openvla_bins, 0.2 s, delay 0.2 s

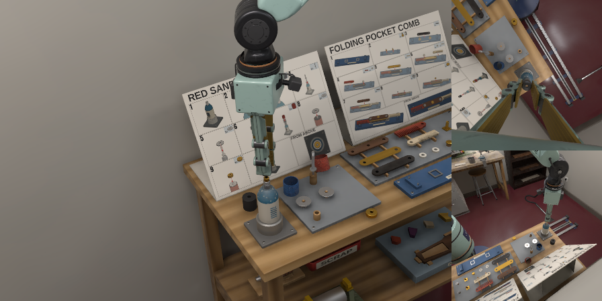R 91 24 1305, 10 81 58, -27 58 -77, 27. Camera 994, -10 -81 -58

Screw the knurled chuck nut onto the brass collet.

129 131 130 128 128 128 25
